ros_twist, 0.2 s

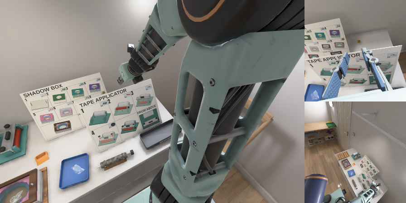R 539 -54 350, 68 8 -73, 12 -99 1, 40. Base. Head -29 46. Camera -9 96 767, 61 -33 -72, -48 -88 0

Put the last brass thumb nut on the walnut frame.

twist: {linear: {x: 0.000, y: 0.000, z: 0.000}, angular: {x: 0.00, y: 0.00, z: 0.00}}
gripper: {position: 0.040}
cmd_vel: {linear: {x: -0.001, y: -0.028}, angular: {z: 0.00}}
head: {pan: 0.00, tilt: 0.00}
